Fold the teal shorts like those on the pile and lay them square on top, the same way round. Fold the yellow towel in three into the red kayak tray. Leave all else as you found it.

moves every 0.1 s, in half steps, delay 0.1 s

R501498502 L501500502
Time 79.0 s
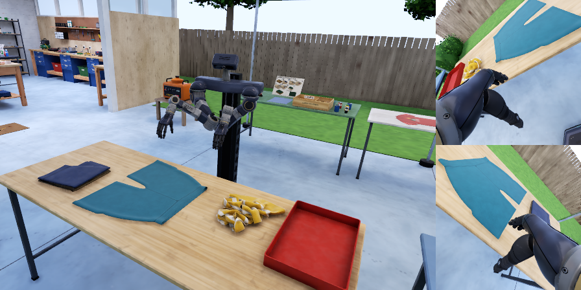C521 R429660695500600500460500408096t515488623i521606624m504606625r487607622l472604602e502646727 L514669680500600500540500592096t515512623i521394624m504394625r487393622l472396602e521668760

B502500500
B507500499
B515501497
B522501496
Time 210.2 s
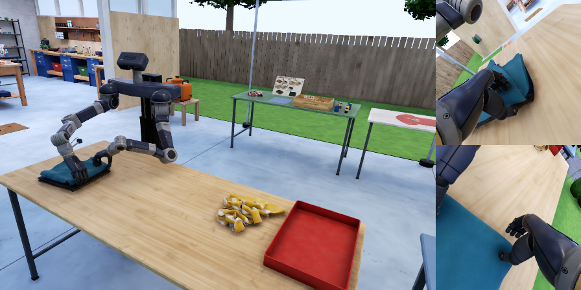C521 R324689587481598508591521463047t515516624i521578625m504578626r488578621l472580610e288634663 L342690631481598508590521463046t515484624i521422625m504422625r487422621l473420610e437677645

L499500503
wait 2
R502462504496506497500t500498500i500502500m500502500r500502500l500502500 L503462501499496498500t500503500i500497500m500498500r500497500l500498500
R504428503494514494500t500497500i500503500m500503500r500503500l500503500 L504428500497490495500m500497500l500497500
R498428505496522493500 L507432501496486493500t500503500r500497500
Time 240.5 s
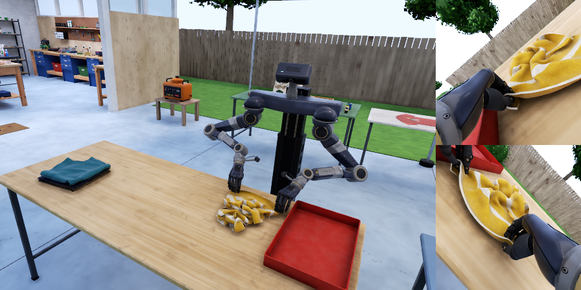C521 R542700588496598481478481404015t515535623i521564624m504566625r488564622l472566609e504650688 L588698541464588467564548560000t515461625i522450626m503452625r487453622l472451609e701668585

R502500504512500498500
R502500504t499488504i500507502m500499502
Rm500500503r500498500l500498500
R502500504m500499502
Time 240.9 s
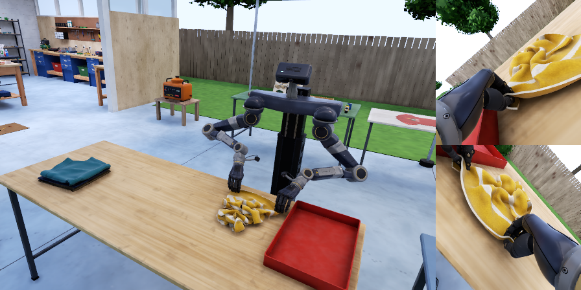C521 R542701588497599488478487403004t515542621i521561624m504561624r488561622l472563609e501648683 L588698541464588467564548560000t515461625i522450626m503452625r487453622l472451609e701668585

R503500505500500500500t501505499i500498500m500500499
R501500506t503525490i500487496m500496497
R501500506t504530487i499484495m500495497
Rt499495503i500500501m500498501r500495500l500494500
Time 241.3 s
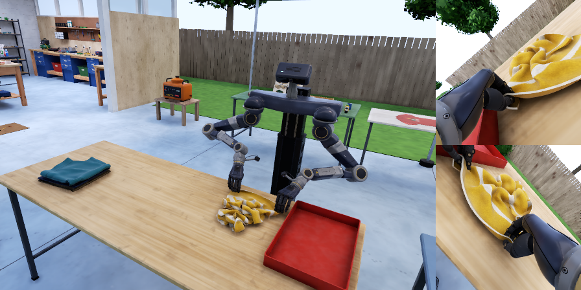C521 R542701589497599488478487403000t516545620i521560624m504558623r488559622l472561609e502648684 L588698541464588467564548560000t515461625i522450626m503452625r487453622l472451609e701668585

R502498504t499488504i500505502m500499502
R502498504m500498502r500495500l500494500
Rm500496501r500495500l500494500
R501500502m500495500r500495500l500494500
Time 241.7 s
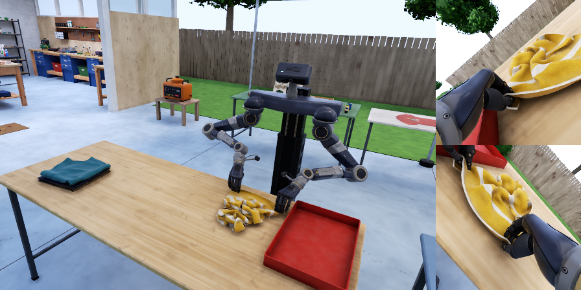C521 R542700590497599488478487403010t515535624i521564626m504557625r488554622l472555610e502648685 L588698541464588467564548560000t515461625i522450626m503452625r487453622l472451609e701668585

Rm500494500r500495500
Rm500494500r500496500l501497499
Rm500494500
Rt501511497i500493498m501497498r500503500l500504500
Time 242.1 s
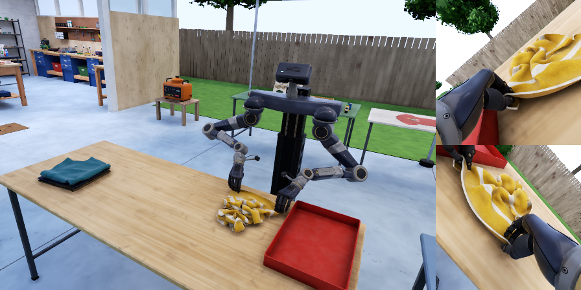C521 R542700590497599488478487403009t515534624i521565626m504550626r488548622l473549609e502648685 L588698541464588467564548560000t515461625i522450626m503452625r487453622l472451609e701668585

Rt503528489i499484495m501494496
Rt506541478i499477491m501490493
Rt505538477i499482492m501487493r500501500l500501500
Ri499482492r500499500l500499500
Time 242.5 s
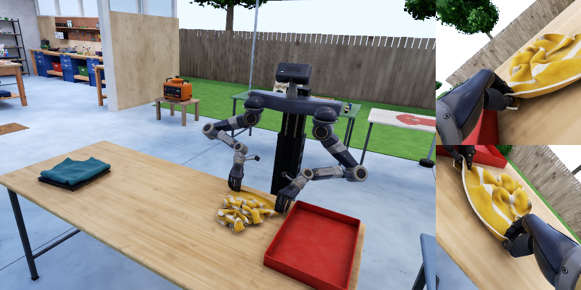C521 R542700590497599488478487403000t517542622i521556623m505551625r488551622l472553609e502648685 L588698541464588467564548560000t515461625i522450626m503452625r487453622l472451609e701668585

Rm501486493
Rt505536478i499481492r500498500l500498500
R498496501t505536477 L499494503
R490478503498502501500i500480491m503486493r500498500l500498500 L497478506
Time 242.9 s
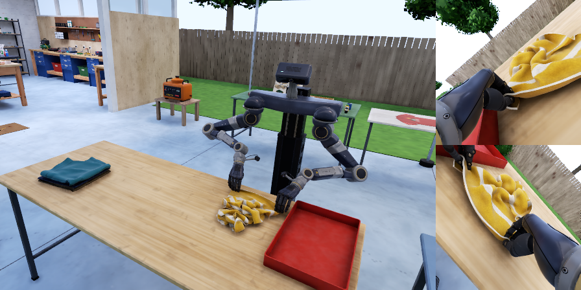C521 R542700590497599488478487403000t516544622i518557624m502549625r488550622l472552609e502648685 L588698541464588467564548560000t515461625i522450626m503452625r487453622l472451609e701668585

R483458502494502501500t506536477 L496462509
R479450500492502502500 L495456512
R479450500492502502500i498479490 L494456510
R482450501492502502500t503536477m502487492 L493456508497498499500
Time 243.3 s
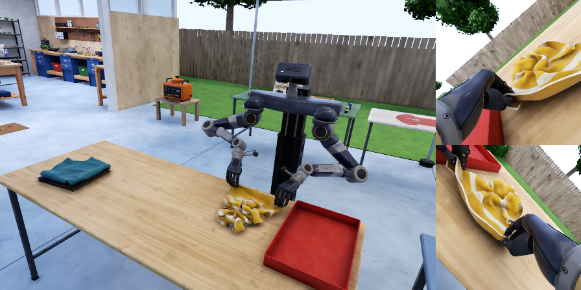C521 R538692589496599484477483404000t519544622i522557624m504548626r488548622l472550609e501644687 L587690543464588467564548560000t515461625i522450626m503452625r487453622l472451609e701667583

R486450499492502502500 L494454506
R485450497490502503500r500499500l500499500 L494452506
R485450497490502503500e495472512 L494452506499500503500
R486450496490502503500e493470508 L494452506497498504500
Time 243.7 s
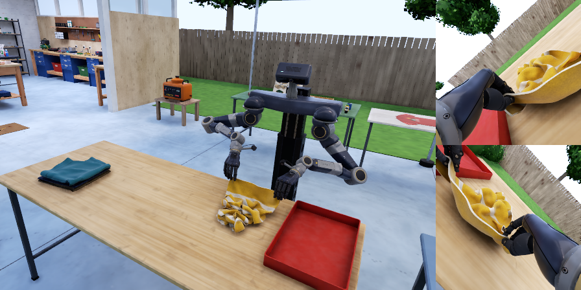C521 R534681589494597477476476406000t520545622i525558624m504545624r488548622l472550609e500639691 L585680544465587466564549560000t515461625i522450626m503452625r487453622l472451609e697668578

R486448496490502503500 L495452503
R486448496492502502500 L495452503498498501500
R486450496492502502500 L495452503
R485450494490504503500i495479491 L495452503497498504500
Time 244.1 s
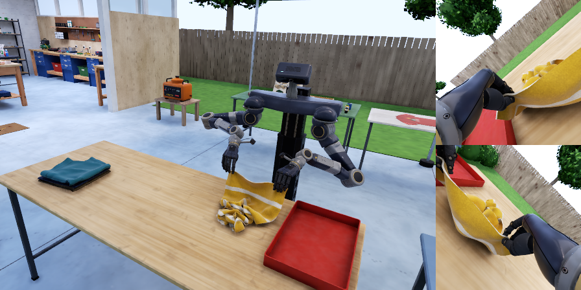C521 R531669587492595471475470408000t520545622i525558624m504545624r488547622l472549609e498632693 L584669544464586465562550560000t515461625i522450626m503452625r487453622l472451609e692670575

R487450493490504503500 L495452503
R488450495490502503500i496478490 L495450503496498502500
R488450495490502503500 L494450501
R487448493490502503500e495470503 L494450501e464484456
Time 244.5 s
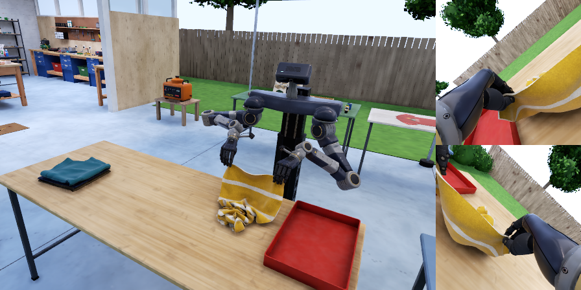C521 R528658585489593464474463411000t519547621i520559625m504545624r488547622l472549609e498628694 L582658544463585463561552560000t515461625i522450626m503452625r487453622l472451609e684670569

R487448493490502503500i500476489 L496450500497500504500e468474454
R489450492490502503500 L496450500497498504500e465476453
R491448491490502503500 L496448500
R489448492492502502500 L495448498498498501500
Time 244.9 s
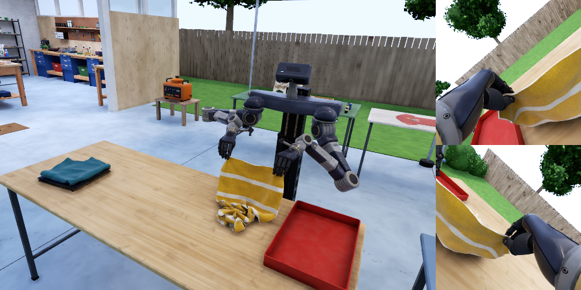C521 R525647583486590458473456414000t518548621i520559625m504545624r488547622l472549609e497622695 L580647544462584462559554560000t515461625i522450626m503452625r487453622l472451609e677666559

R489450492492504502500 L495448498496498502500
R491448491490504503500 L495448498
R492448490490502503500e496478493 L495448496
R492448490490502503500e496472493 L495446496499498503500
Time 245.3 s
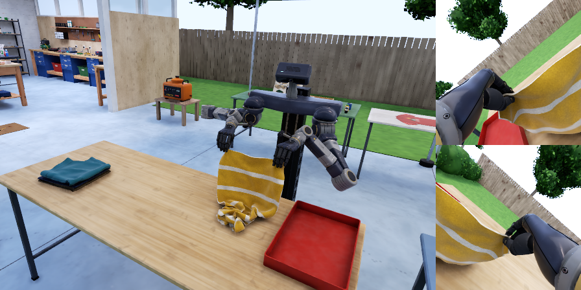C521 R522636581484587453472450418000t518548621i520559625m504545624r488547622l472549609e496617693 L579636543462583460558555559000t515460625i522450626m503452625r487453622l472451609e668659549

R494448489490502503500 L495446496497498504500
R494448489490502503500 L496446493e476452470
R494452489491502505500 L496450493496500502500
R499470494 L499470498
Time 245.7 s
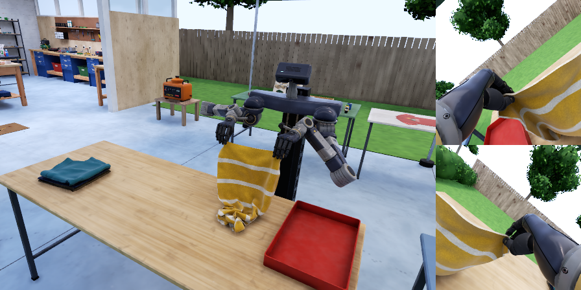C521 R520624578481583447472444422000t519548621i520559625m504545624r488547622l472549609e496612692 L577624542461582459557557559000t515460625i522449626m503452625r487453622l472451609e661648542

R502490499
hold
hold
hold
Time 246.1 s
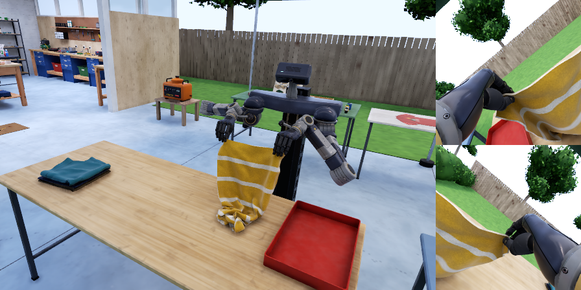C521 R520622577480582446472443423000t519548621i520559625m504545624r488547622l472549609e495610691 L577622542460582458557558559000t515460625i522449626m503452625r487453622l472451609e659645540

hold
hold
hold
hold
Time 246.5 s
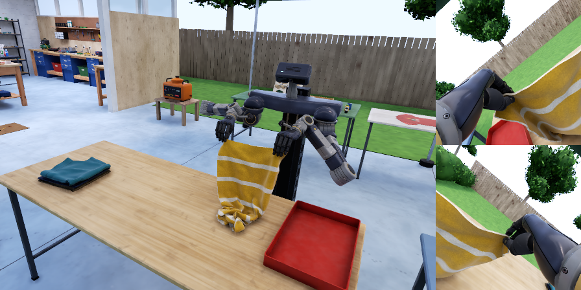C521 R520622577480582446472443423000t519548621i520559625m504545624r488547622l472549609e495611691 L577622541460582458557558559000t515460625i522449626m503452625r487453622l472451609e659646540

hold
hold
hold
hold
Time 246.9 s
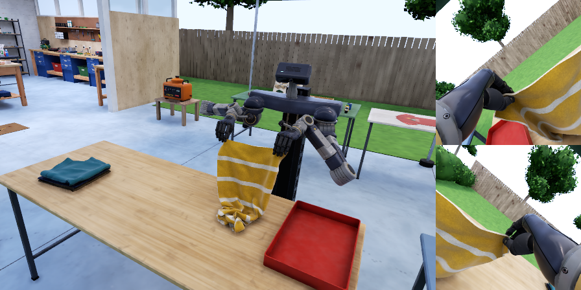C521 R520622577480582446472443423000t519548621i520559625m504545624r488547622l472549609e495611691 L577622542460582458557558559000t515460625i522449626m503452625r487453622l472451609e659646540

hold
L501496502
R503492501e500492500 L501492502e500492500
R503484501e500484500 L503484501e500484500
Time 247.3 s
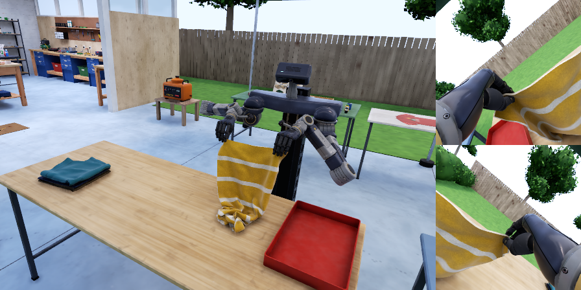C521 R520622577480582446472443423000t519548621i520559625m504545624r488547622l472549609e495611691 L577622542460582458557558559000t515460625i522449626m503452625r487453622l472451609e659645540

R501476502e500478500 L503476501e501478502
R502468504e500470500 L504468503e501470502
R502460504e499464498 L504460503e498462501
R503454501e499458498 L503454501e496458497
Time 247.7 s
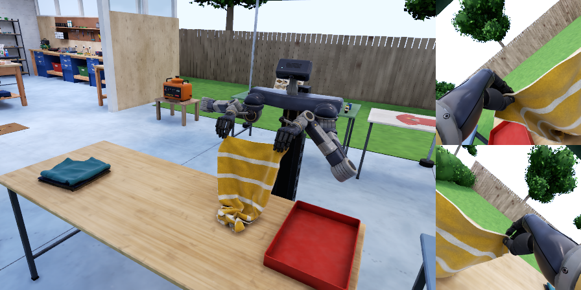C521 R520616577480582446472443423000t519548621i520559625m504545624r488547622l472549609e495605691 L577616542460582458557558559000t515460625i522449626m503452625r487453622l472451609e659640540

R503452501e498456496 L501454502e494456497
R503458501e499462498 L501460502e497460499
R503462501e499464498 L503462501e500464500
R503464501e499466498 L503464501e500466500
